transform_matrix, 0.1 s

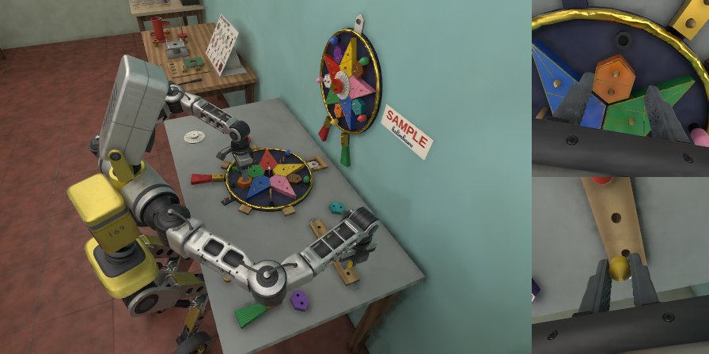R 408 -567 67, 0 0 -100, 92 -39 1, 21. L 426 -32 58, 0 1 -100, 35 94 0, 57. Base. Camera -96 -746 900, 48 53 -70, 74 -67 0
right matrix: 0.390 0.921 0.004 0.408 0.921 -0.390 -0.004 -0.567 -0.002 0.005 -1.000 0.067; gripper: 0.021
left matrix: -0.937 0.350 -0.005 0.426 0.350 0.937 0.006 -0.032 0.006 0.004 -1.000 0.058; gripper: 0.057
base: 0.000 0.000 0.000

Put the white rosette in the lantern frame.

right matrix: 0.499 0.866 0.004 0.407 0.866 -0.499 -0.005 -0.524 -0.002 0.005 -1.000 0.075; gripper: 0.013
left matrix: -0.956 0.293 -0.005 0.428 0.293 0.956 0.005 0.002 0.006 0.004 -1.000 0.065
